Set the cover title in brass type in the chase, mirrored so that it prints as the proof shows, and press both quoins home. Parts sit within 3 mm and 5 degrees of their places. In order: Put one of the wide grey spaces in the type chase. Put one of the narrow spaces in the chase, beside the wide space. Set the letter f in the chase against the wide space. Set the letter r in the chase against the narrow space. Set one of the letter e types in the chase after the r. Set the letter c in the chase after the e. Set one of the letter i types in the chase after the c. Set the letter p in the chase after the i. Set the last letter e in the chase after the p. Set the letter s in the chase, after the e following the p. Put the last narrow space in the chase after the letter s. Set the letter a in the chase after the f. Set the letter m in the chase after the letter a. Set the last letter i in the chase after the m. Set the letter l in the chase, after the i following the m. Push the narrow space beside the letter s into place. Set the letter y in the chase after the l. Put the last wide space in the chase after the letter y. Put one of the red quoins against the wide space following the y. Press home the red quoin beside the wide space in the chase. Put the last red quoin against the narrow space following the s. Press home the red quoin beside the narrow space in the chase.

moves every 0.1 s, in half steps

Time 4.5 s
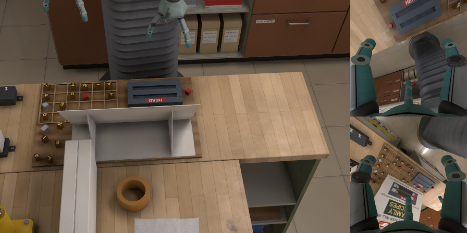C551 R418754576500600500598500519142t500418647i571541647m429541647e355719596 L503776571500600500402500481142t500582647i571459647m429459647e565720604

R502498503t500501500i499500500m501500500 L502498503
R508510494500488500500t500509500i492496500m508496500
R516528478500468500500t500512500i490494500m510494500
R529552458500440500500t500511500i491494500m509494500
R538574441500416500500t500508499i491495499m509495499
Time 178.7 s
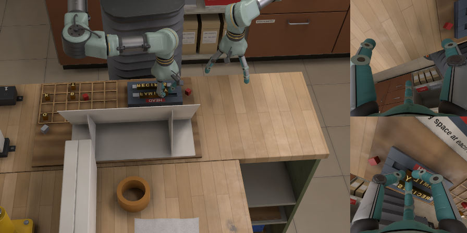C551 R497822544501600499401501490017t500484647i514508647m486508646e427758540 L555802554500600500402500481142t500582647i571459647m429459647e603736606

R497514502
R498512501e500522503
R498512501e500522503
Re501512502
R497502502
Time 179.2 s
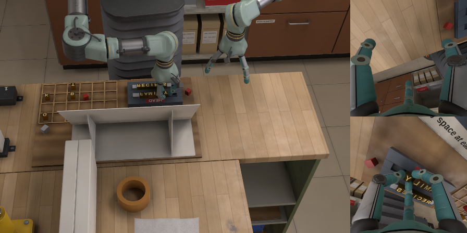C551 R497825544502600499401502489017t500484647i514508647m486508646e426761540 L555802554500600500402500481142t500582647i571459647m429459647e603736605

hold
hold
Rt500505498i494497497m504497498
hold
Rt500502499i497498499m502498499
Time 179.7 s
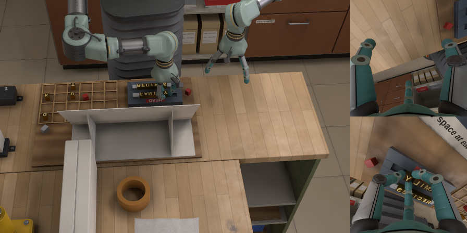C551 R497825544502600499401502489017t500484647i514508647m486508646e426761540 L555802554500600500402500481142t500582647i571459647m429459647e603736605

R497498502t500499500i500499500m501500500
Rt500498500i502501500m499501500
R494498502t500497500i503502500m498502500
R491498502t500497500i503502500m496502500
R486498501501502502500t500496500i504503500m495503500
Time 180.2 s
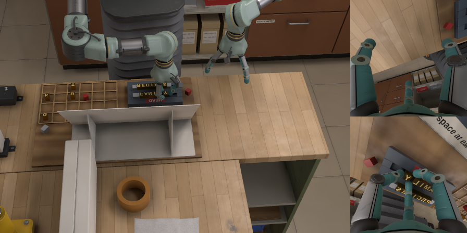C551 R497825544502600499401502489024t500480647i517510647m484509646e426761540 L555802554500600500402500481142t500582647i571459647m429459647e603736605

R482496499i503502500
R479496498502504503500m496502500
R482496499m496502501
hold
hold
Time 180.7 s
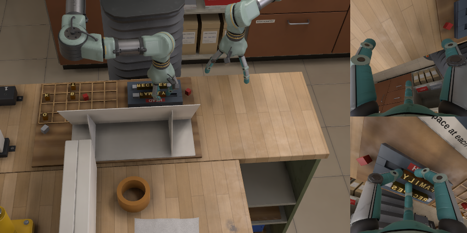C551 R494825543500600500400500491030t500477647i520511647m480511646e424760540 L555802554500600500402500481142t500582647i571459647m429459647e603736605

hold
R502496503
R510494503
R511484504t500501499m498501500
R507476502500502500500
R490464497500504500500m499500500
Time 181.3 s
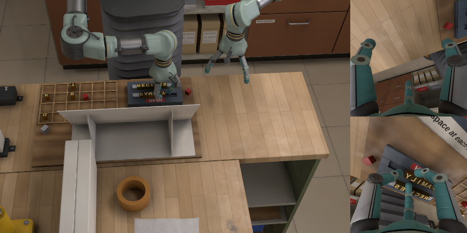C551 R495823543500600500400500492031t500477646i520511647m479513647e425759540 L555802554500600500402500481142t500582647i571459647m429459647e603736605

R470460493500508500500m501499500
R432466483500516500500
R399478473500524500500
R377488467500528500500
R368494465500530500500e372504514
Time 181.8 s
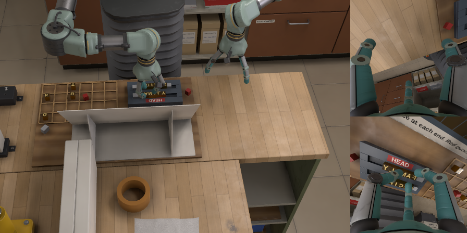C551 R479818539500600500400500506030t500477646i520511647m480512647e411755539 L555802554500600500402500481142t500582647i571459647m429459647e603736605

R366496466500530500500e376506521
R366498466500530500500
R366496466500530500500
R366496466500530500500
R367496463500530500500
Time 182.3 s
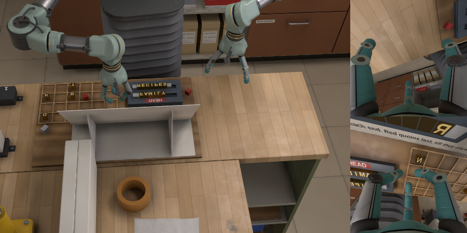C551 R451818531500600500404500527030t500477646i520511647m480512647e384755546 L555802554500600500402500481142t500582647i571459647m429459647e603736606

R367496463500532500500
R367496460500534500500
R369498459501538502500
R372500457501542502500
R372502454500546500500
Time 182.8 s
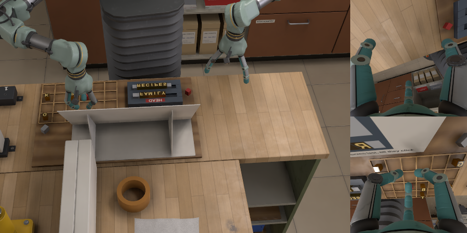C551 R423818522500600501415500552030t500477646i520511647m480512647e364754557 L555802554500600500402500481142t500582647i571459647m429459647e603736606

R375504447498552501500
R377506443498558501500
R381508439498562501500
R391512439500562500500
R415520447500550500500
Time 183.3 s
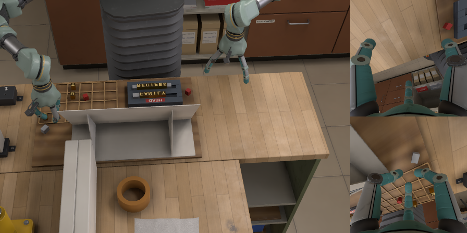C551 R398820509501600500444500583030t500477646i520511647m480512647e355755565 L555802554500600500402500481142t500582647i571459647m429459647e603736605

R445524457498536501500
R472520476
hold
R499500498
R501498502500500500500
hold
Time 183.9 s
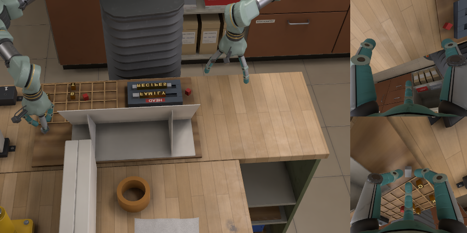C551 R393823505500600500454500589030t500477646i520511647m480512647e355757564 L555802554500600500402500481142t500582647i571459647m429459647e603736605

hold
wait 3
R504496502
hold
hold
hold
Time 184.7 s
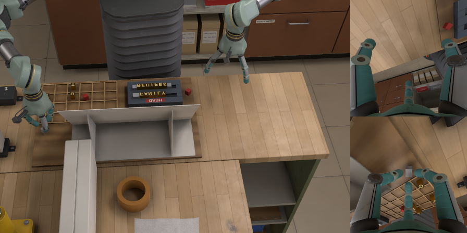C551 R394823505500600500454500589030t500477646i520511647m480512647e356757564 L555802554500600500402500481142t500582647i571459647m429459647e603736605

hold
R501508504500502500500
R502520506500504500500
R502530506
R502530503
R501518502498502501500
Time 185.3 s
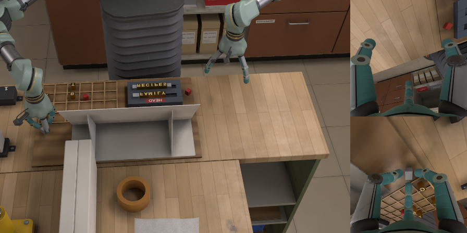C551 R394828505500600500455500589030t500477646i520511647m480512647e356759564 L555802554500600500402500481142t500582647i571459647m429459647e603736605

R500508503
R500500503
R500498503500500500500
hold
hold
Rt500504501i495497500m504498500
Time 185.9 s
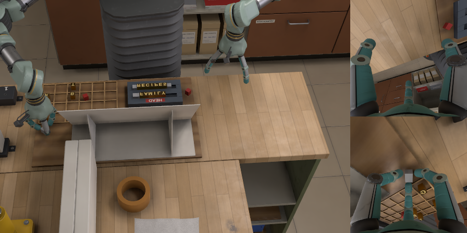C551 R394829505500600500455500590030t500478646i520511647m480512647e356760564 L555802554500600500402500481142t500582647i571459647m429459647e603736605

hold
Rt500504500i495497500m504498500
Rt500506500i495497500m504497500
Rt500506500i495497500m504497500
Rt500500499i499500500m502499500
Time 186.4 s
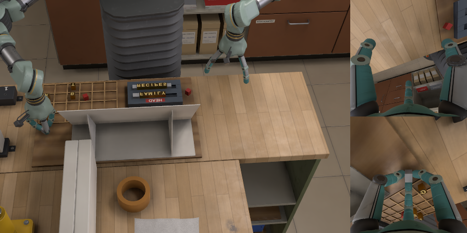C551 R394829505500600500455500590019t500483648i515509648m484509647e356759564 L555802554500600500402500481142t500582647i571459647m429459647e603736605

Rt500504497i494496496m505497497
Rt500505497i492495495m506497496
R500484503i493495496m505497497
R501460504i495495497
R511438512500506500500m503499499
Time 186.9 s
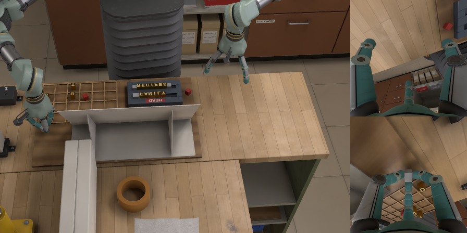C551 R394827505500600500456500590017t500483647i513509647m486508646e356759564 L555802554500600500402500481142t500582647i571459647m429459647e603736605

R533428523500516500500
R562438539500528500500
R591460554500540500500
R611482561500546500500
R623494563500548500500
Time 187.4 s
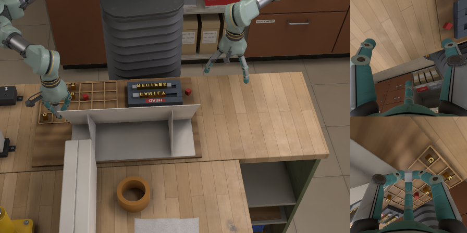C551 R409817514500600499478501598017t500483647i513508647m486508646e357755563 L555802554500600500402500481142t500582647i571459647m429459647e603736605

R626496560500544500500
R629498558502540499500
R631498554502536499500i495494497
R631498551502532499500
R632496545500528500500
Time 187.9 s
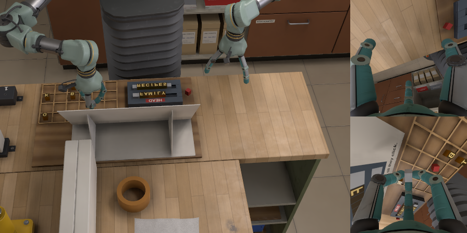C551 R437817525500600500505500600017t500483647i514508647m486508646e370760553 L555802554500600500402500481142t500582647i571459647m429459647e603736605

R632498545500526500500
R634498544500524500500
R633498543502524499500
R633498543502522499500
R631498541499522498500e627526472
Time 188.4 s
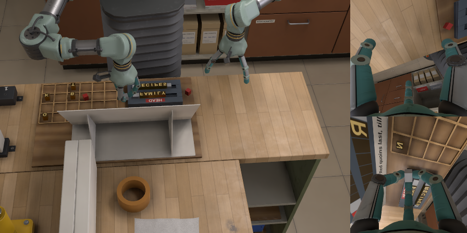C551 R462817533500600501521500598017t500483647i514508647m486508646e393764544 L555802554500600500402500481142t500582647i571459647m429459647e603736605

R633498543499522498500
R631498541499522498500
R630498542500522500500
R629498541500520500500
R612504536500518500500e616498505
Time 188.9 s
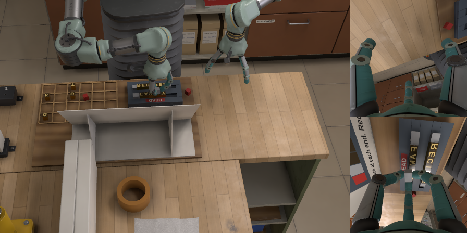C551 R493817542499600500538500593017t500483647i514508647m486508646e421767541 L555802554500600500402500481142t500582647i571459647m429459647e603736606

R588512526499514498500
R555514516
R528508507
hold
hold
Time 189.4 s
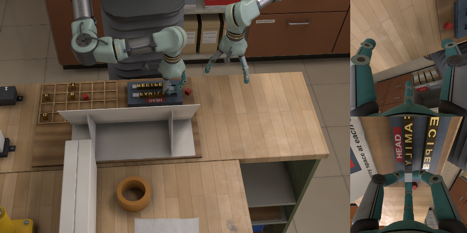C551 R503819544500600500542500591017t500483647i514508647m486508646e433768542 L555802554500600500402500481142t500582647i571459647m429459647e603736605

hold
R497498502500502500500
hold
hold
R498506501498502504500
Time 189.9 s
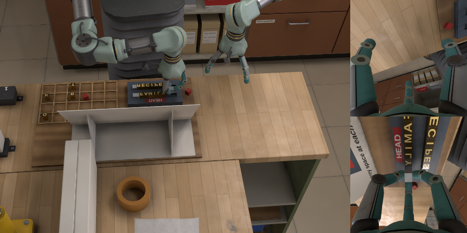C551 R503819544500600500543500590017t500483647i514508647m486508646e433768542 L555802554500600500402500481142t500582647i571459647m429459647e603736605

R498514501496504505500t500506498i495494497m502498499
R500520503496504505500
R500520503e507504502
R497518502e506500501
R497514502e502494499
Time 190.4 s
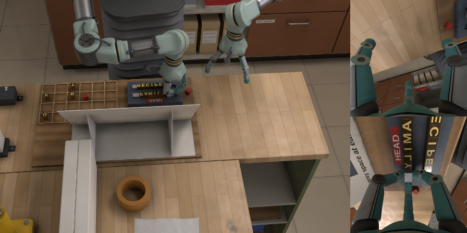C551 R503823544497600498545503589017t500483647i514508647m486508646e434769542 L555802554500600500402500481142t500582647i571459647m429459647e603736605

R497510502
R498508501500500500500
R498504501
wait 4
R497498502
R494498502
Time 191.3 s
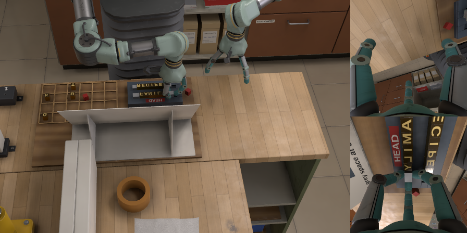C551 R503825544497600498545503589017t500483647i514508647m486508646e434768542 L555802554500600500402500481142t500582647i571459647m429459647e603736605

hold
hold
hold
hold
R496500501t500503499i498497499m501500500
Rt500501500i499500500m501500500
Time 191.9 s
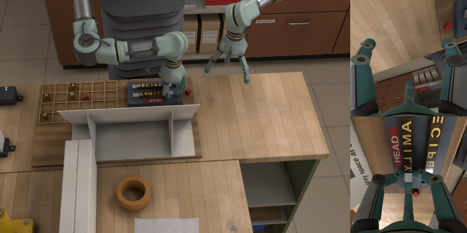C551 R502825544497600498545503589017t500483647i514508647m486508646e434768542 L555802554500600500402500481142t500582647i571459647m429459647e603736605

R494500502t500498500i501501500m499501500
R493498500t500497500i503501500m498501500
R484498499502498496500t500496500i504502500m496502500
R476498498502496493500t500495500i507503500m496502500
R477498500502496493500i507503500m497502500
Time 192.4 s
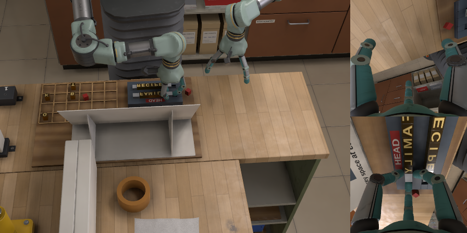C551 R501826544498600499544502590025t500479647i517511646m482510646e431769542 L555802554500600500402500481142t500582647i571459647m429459647e603736605

Rt500497499i504501500
hold
hold
Rt500501500i502501501
hold
R501498502m503499499
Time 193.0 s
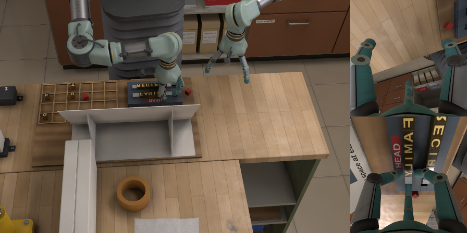C551 R499825544500600500543500590031t500477646i520511646m478512647e429770542 L555802554500600500402500481142t500582647i571459647m429459647e603736605

R507496502i502502501
R512490503m504499499
R511480504
R500470503500494500500m501500500
R478460501500482500500i499500500m499500500
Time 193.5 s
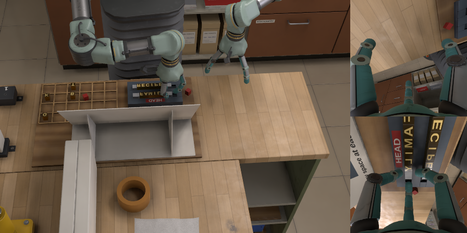C551 R501823544500600500541500591030t500477646i521512647m482511646e431768542 L555802554500600500402500481142t500582647i571459647m429459647e603736605

R447464500500460500500
R409474499500434500500
R380490498500412500500
R365496497500402500500
R360500498500398500500
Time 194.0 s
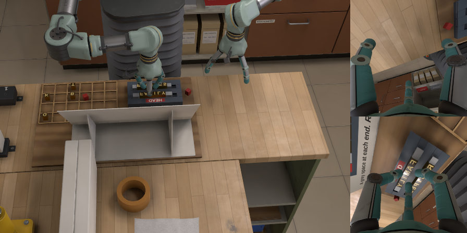C551 R480819543500600499489501599030t500477646i520512647m481511646e413761540 L555802554500600500402500481142t500582647i571459647m429459647e603736605

R359498499500396500500
R359500499501394502500
R359498499501394502500
R360500498501396502500
R360500498501396502500
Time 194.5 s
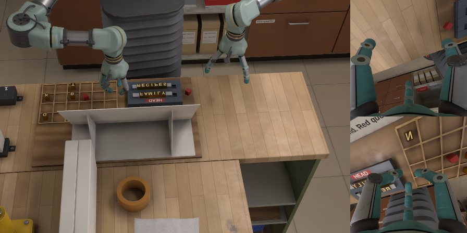C551 R451819542500600500424500565030t500477646i520512647m480511646e384753545 L555802554500600500402500481142t500582647i571459647m429459647e603736606

R360500498500396500500
R363500498500396500500
R380506501500410500500
R410516500501432502500
R446520501501458502500
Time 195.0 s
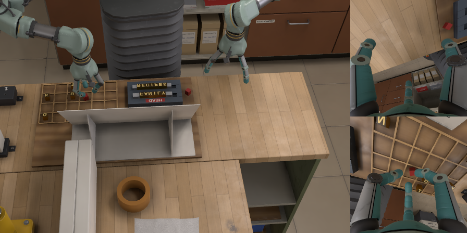C551 R426821542500600500400500506030t500477646i520512647m480511646e361747559 L555802555500600500402500481142t500582647i571459647m429459647e603736606

R474514499501478502500
hold
hold
R500498503
hold
hold
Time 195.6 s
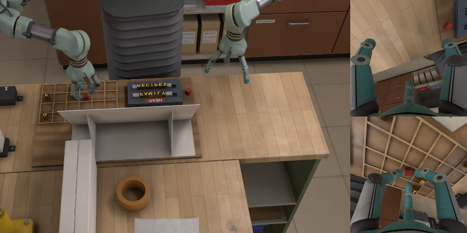C551 R424823542500600500400500500030t500477646i520512647m480511646e359748561 L555802554500600500402500481142t500582647i571459647m429459647e603736605

hold
hold
R501498502
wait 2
R501510502
R502522503
R502530503
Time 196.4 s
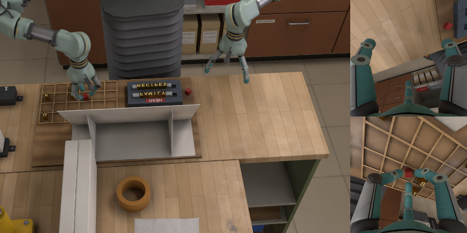C551 R425825542500600501400500500030t500477646i520512647m480511646e359749561 L555802554500600500402500481142t500582647i571459647m429459647e603736605

R501528502
R501518502
R500510503
hold
hold
hold
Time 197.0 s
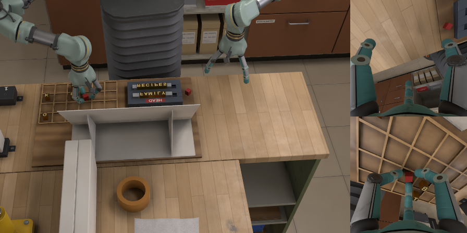C551 R425829542500600500400500500030t500477646i520512647m480511646e360751560 L555802554500600500402500481142t500582647i571459647m429459647e603736605

Rt500503501i496497500m503498501
Rt500504501i495497500
Rt500505500i495497500m504498500
Rt500506500i495497500m505497500
Rt500506500i495497500m505497500
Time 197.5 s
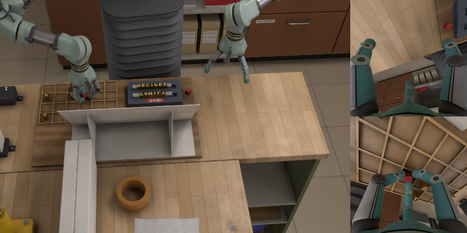C551 R425829542500600500400500500020t500482647i515509647m484509647e360751560 L555802554500600500402500481142t500582647i571459647m429459647e603736605

Rt500503500i497498500m505497500
Rt500503498i496497498m504498498
Rt500506497i493495496m507496496
R500494500
R500474500i493496496
